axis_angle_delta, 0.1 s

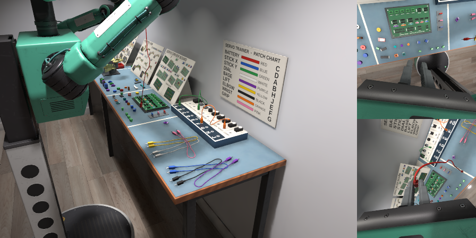R 430 48 534, 67 15 -73, -59 -48 -65, 10. L 410 397 344, 14 -21 -97, -33 -93 15, 19. Base. Camera 27 -1152 669, 40 80 -44, 90 -44 0

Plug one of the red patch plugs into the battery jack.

right position: -0.9 3.0 -0.1; rotation: -0.56 -0.16 0.82 15.3; gripper: 0.0
left position: 0.0 0.0 0.0
base: 0.0 0.0 0.0
